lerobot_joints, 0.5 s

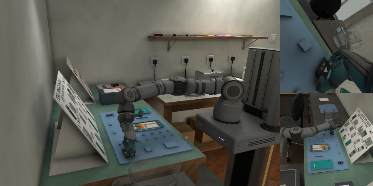R joints 29 89 90 55 -58 67 -74, 623 117 11, 19 0 -98, 0 100 1, 30, tips 13 10 92, 13 69 92, 5 37 62. Torso joints 524. Base. Camera 804 749 452, -32 -90 -30, -94 33 1
{"j1.pos": 28.8, "j2.pos": 88.5, "j3.pos": 90.0, "j4.pos": 54.8, "j5.pos": -57.6, "j6.pos": 66.9, "j7.pos": -73.8, "grip.pos": 38, "thumb_x.pos": 12.8, "thumb_y.pos": 10.1, "thumb_z.pos": 91.6, "index_x.pos": 12.7, "index_y.pos": 69.1, "index_z.pos": 91.7, "middle_x.pos": 5.5, "middle_y.pos": 36.8, "middle_z.pos": 62.1, "t1.pos": 524.0, "forward.pos": 0.0, "left.pos": 0.0, "turn_left.pos": 0.0}

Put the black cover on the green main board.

{"j1.pos": 28.6, "j2.pos": 88.0, "j3.pos": 90.2, "j4.pos": 54.5, "j5.pos": -57.2, "j6.pos": 67.7, "j7.pos": -74.0, "grip.pos": 19, "thumb_x.pos": 12.8, "thumb_y.pos": 13.7, "thumb_z.pos": 90.5, "index_x.pos": 13.7, "index_y.pos": 64.4, "index_z.pos": 90.7, "middle_x.pos": 5.5, "middle_y.pos": 36.9, "middle_z.pos": 56.5, "t1.pos": 523.9, "forward.pos": 0.0, "left.pos": -0.1, "turn_left.pos": 0.0}
